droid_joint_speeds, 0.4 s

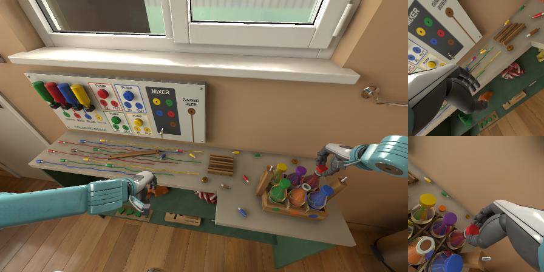R joints 93 71 -107 111 50 -49 59, 496 -354 187, 0 0 -100, 100 -4 0, 25, tips 14 26 124, 21 66 125, 4 67 126. L joints 35 65 -69 135 14 -71 77, 360 242 101, -1 0 -100, -100 0 1, 35, tips 15 -22 124, 21 -72 126, 4 -72 126. Torso joints 378. Base. Camera 127 12 639, 72 10 -69, 14 -99 0

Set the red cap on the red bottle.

[-0.06, -0.05, -0.11, -0.06, -0.14, 0.12, 0.13, 0.89, 0.000, 0.000, 0.000, 0.000, 0.000, 0.000, 0.000, 0.000, 0.000, -0.01, -0.01, -0.01, -0.01, -0.01, 0.01, 0.00, 0.63, 0.000, 0.000, 0.000, 0.000, 0.000, 0.000, 0.000, 0.000, 0.000, 0.005, 0.000, 0.000, 0.000]
